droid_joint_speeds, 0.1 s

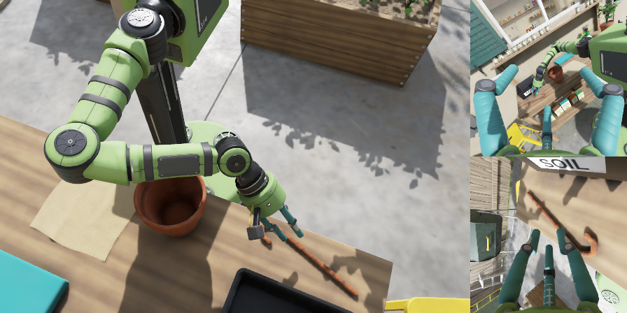R joints 87 90 -96 121 -131 54 90, 501 -428 88, 66 -15 -73, -56 -75 -35, 32. L joints 72 25 -20 89 -44 88 -30, 397 53 450, -41 -91 -7, -91 41 4, 102. Torso joints 745. Camera 481 -711 853, -18 46 -87, 93 37 0

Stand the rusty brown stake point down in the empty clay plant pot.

[-0.19, -0.34, -0.04, -0.34, -0.13, 0.07, 0.25, 0.68, 0.00, 0.00, 0.00, 0.01, 0.00, 0.00, 0.00, 0.00, 0.000]
